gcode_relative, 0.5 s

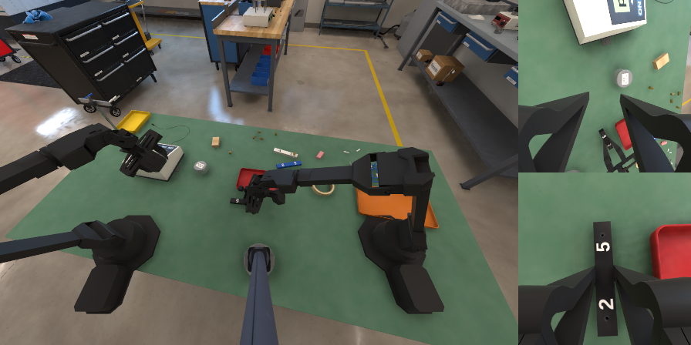R 218 56 864, 6 41 -91, 99 -12 1, 19. L 287 338 1030, 30 -18 -94, 79 -50 35, 36. Head 0 55. Camera -88 0 1508, 57 0 -82, 0 -100 0

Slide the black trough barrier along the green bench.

T1 G91 G1 X4.2 Y-0.9 Z-1.3 A0.0 B-0.2 C-0.3 S36.0
T2 G91 G1 X0.1 Y0.0 Z0.3 A0.0 B0.0 C0.0 S35.9
